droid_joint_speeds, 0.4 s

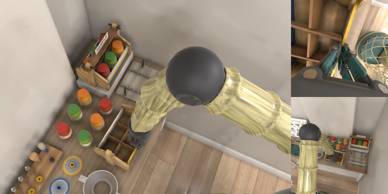R joints 123 -11 2 113 24 -10 77, 637 -137 840, 0 0 -100, -100 2 0, 5. Torso joints 741. Camera 497 171 2003, 17 -40 -90, -89 -46 4

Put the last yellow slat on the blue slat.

[-0.04, 0.00, 0.00, -0.02, 0.00, 0.02, 0.00, 1.00, 0.000]
